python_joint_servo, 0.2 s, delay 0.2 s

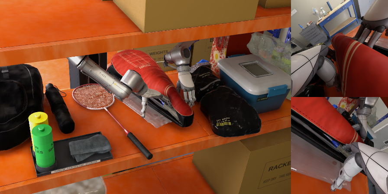R joints 88 64 -113 90 -29 26 99, 655 -193 34, 15 1 -99, 25 97 4, 104, tips 9 -6 134, 27 139 121, 4 145 125, -15 138 121. L joints 79 36 -83 98 50 -57 71, 700 -34 46, -3 -7 -100, -93 38 0, 91, tips 10 3 134, 22 -105 135, 6 -105 135, -11 -99 132. Torso joints 689. Base. Camera 1612 -1269 1064, -57 61 -55, 70 71 5
right.servo_j([1.534, 1.123, -1.971, 1.571, -0.509, 0.447, 1.735])
right.gripper.move(0.104)
right.move_thumb(0.009, -0.006, 0.134)
right.move_index(0.027, 0.139, 0.121)
right.move_middle(0.004, 0.145, 0.125)
right.move_ring(-0.015, 0.138, 0.121)
left.servo_j([1.382, 0.624, -1.452, 1.717, 0.865, -1.002, 1.246])
left.gripper.move(0.091)
left.move_thumb(0.010, 0.003, 0.134)
left.move_index(0.022, -0.105, 0.135)
left.move_middle(0.006, -0.105, 0.135)
left.move_ring(-0.011, -0.099, 0.132)
torso.move(0.689)
base.move(0.000, 0.000, 0.000)

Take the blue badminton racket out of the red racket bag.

right.servo_j([1.613, 1.107, -2.035, 1.576, -0.532, 0.450, 1.815])
right.move_thumb(0.009, -0.007, 0.134)
right.move_middle(0.006, 0.137, 0.133)
right.move_ring(-0.015, 0.140, 0.120)
left.servo_j([1.384, 0.618, -1.456, 1.718, 0.861, -1.005, 1.245])
left.move_thumb(0.010, 0.004, 0.134)
left.move_index(0.025, -0.103, 0.135)
left.move_middle(0.007, -0.104, 0.135)
